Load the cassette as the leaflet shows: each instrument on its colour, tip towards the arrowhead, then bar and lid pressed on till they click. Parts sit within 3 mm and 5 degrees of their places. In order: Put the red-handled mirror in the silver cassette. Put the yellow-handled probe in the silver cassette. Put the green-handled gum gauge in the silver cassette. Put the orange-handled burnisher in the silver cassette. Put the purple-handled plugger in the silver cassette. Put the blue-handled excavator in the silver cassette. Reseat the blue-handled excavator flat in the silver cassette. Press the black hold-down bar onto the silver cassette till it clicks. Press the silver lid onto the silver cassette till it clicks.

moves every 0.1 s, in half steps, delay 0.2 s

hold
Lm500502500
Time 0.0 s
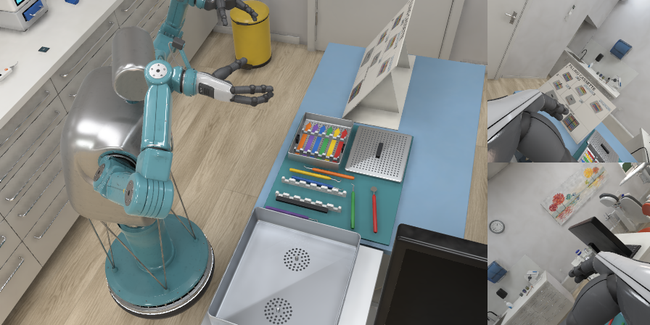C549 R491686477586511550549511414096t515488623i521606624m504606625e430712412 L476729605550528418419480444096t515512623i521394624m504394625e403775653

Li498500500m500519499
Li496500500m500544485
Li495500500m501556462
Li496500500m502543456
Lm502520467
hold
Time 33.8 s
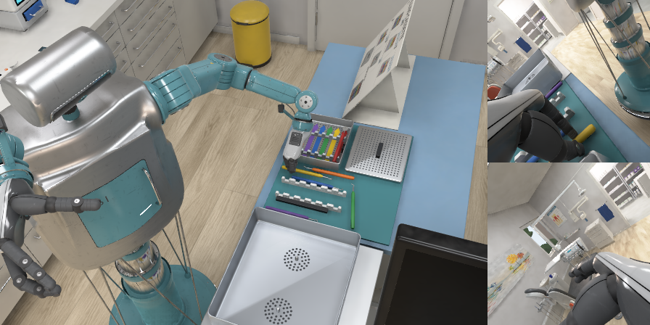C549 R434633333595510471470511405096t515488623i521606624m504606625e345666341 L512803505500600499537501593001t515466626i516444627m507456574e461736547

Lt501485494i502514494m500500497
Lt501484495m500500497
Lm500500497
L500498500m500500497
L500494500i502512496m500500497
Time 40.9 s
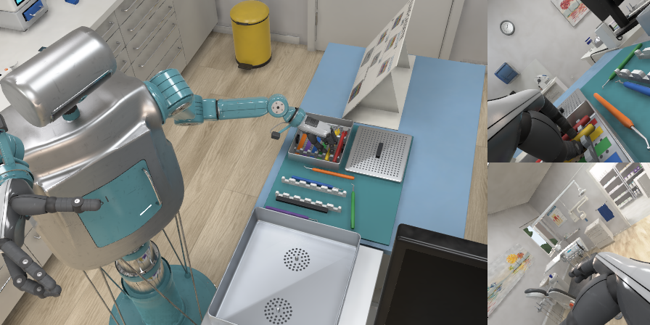C549 R434633333595510471470511405096t515488623i521606624m504606625e345666341 L542801519535593487413538533000t515465624i516444625m506456573e434760532

L500496500m500500497
L500492500m500500497
L500482500m500500497
L500474498
L504474498505500512500m500500497
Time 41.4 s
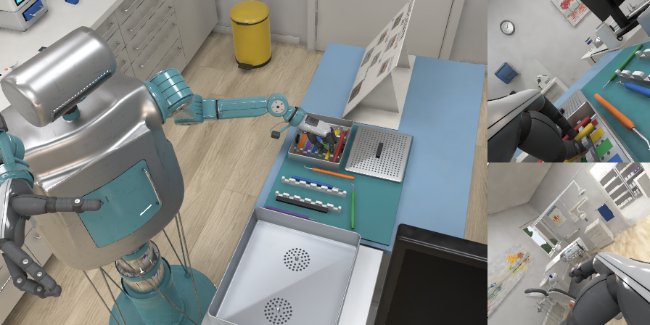C549 R434633333595510471470511405096t515488623i521606624m504606625e345666341 L542800519535593486413538533000t515464624i516444626m506456569e434760532

L508480498509500526500
L508484498512500533500
L508486498514500533500m500500497
L508486498514500533500
L506486498512500531500
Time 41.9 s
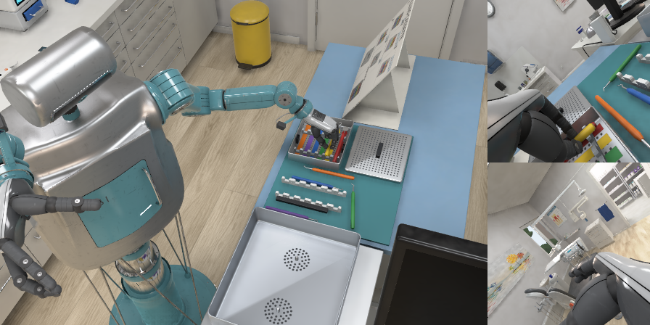C549 R434633333595510471470511405096t515488623i521606624m504606625e345666341 L542794518517598493408519535000t515464624i516444626m506456565e440756536

L504490498507500520500
hold
hold
L498506500503496490500
L498512500505492482500
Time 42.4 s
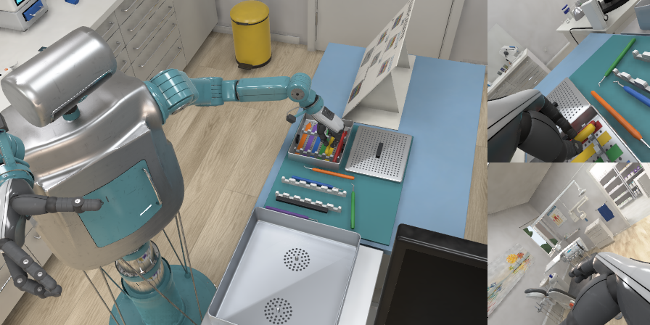C549 R434633333595510471470511405096t515488623i521606624m504606625e345666341 L543792518500600500406500535000t515464624i516444626m506456563e451750540

L496518500503494486500
L498522500
L500526500
L500524500
L500518500
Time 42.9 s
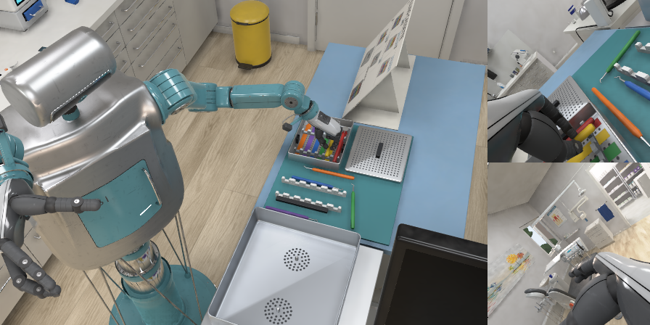C549 R434633333595510471470511405096t515488623i521606624m504606625e345666341 L543796518508600503405507532000t515464624i516444626m506456563e446753538

L500512500
L500508500
Lt502491497i502508497m500499500
Lt500497499i500503499m500499500
L500500500t500501500i500499500m500501500
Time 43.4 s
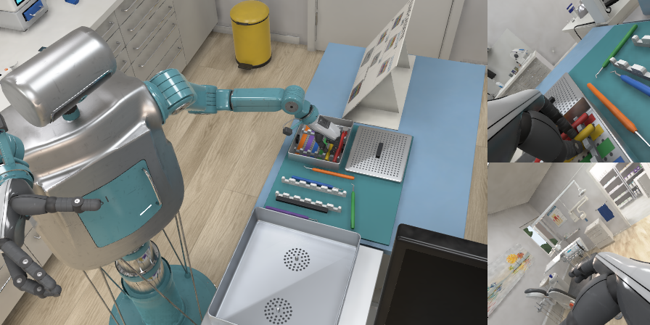C549 R434633333595510471470511405096t515488623i521606624m504606625e345666341 L543800518508600503405507532000t515464624i516444626m506456563e445755537

Lt500501500m500501500
Lt500502500i500498500
Lt500502500i500498500
Lt500503500i499497500
Lt500501500i499496500m500500502
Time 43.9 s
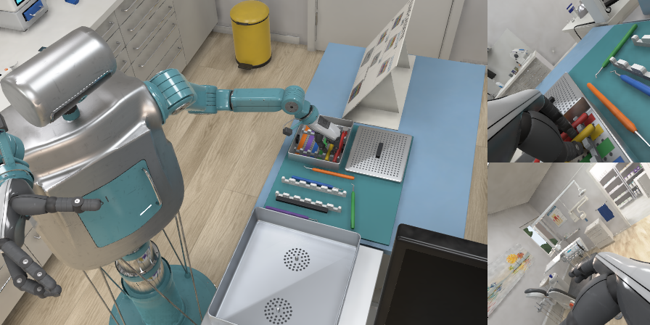C549 R434633333595510471470511405096t515488623i521606624m504606625e345666341 L543800518508600503405507532002t515466624i516442626m506456563e445755537

Li499497500m500501505
Lm500500504
Lm500500502
L500500500m500500502
L498498500m500500502
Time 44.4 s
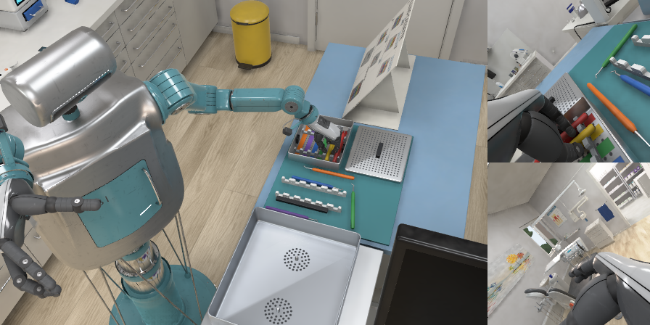C549 R434633333595510471470511405096t515488623i521606624m504606625e345666341 L542800518508600503406507532005t515468624i515440625m506456567e445755537

L498492500i500498500
L500488500i500499500m500500502
L500480500i500501500m500501503
L500472500i500501500m500501503
L500462500m500500502
L500460500m500500502
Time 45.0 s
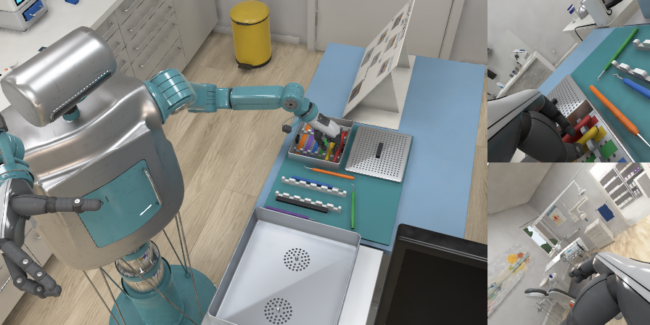C549 R434633333595510471470511405096t515488623i521606624m504606625e345666341 L542797518508600503405507532005t515468624i515438626m507457571e445754538

L500474500m500499502
hold
hold
hold
L503486478503498488500t500502500i499498500
L506472454505496474500
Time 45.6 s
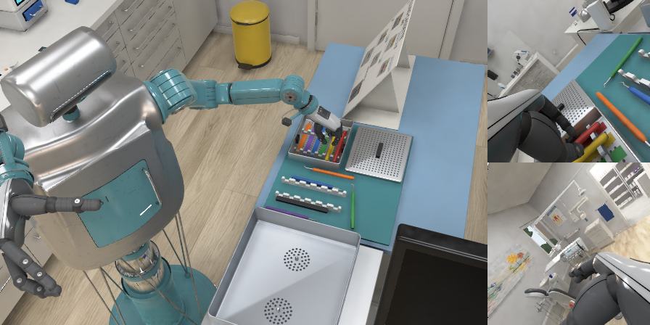C549 R434633333595510471470511405096t515488623i521606624m504606625e345666341 L542790518508600503405507532005t515468624i515439626m507457574e446752540

L511472429503494470500i500498500
L516480413499492472500
L519490403493492482500
L521496401490492493500
L521502401490492498500
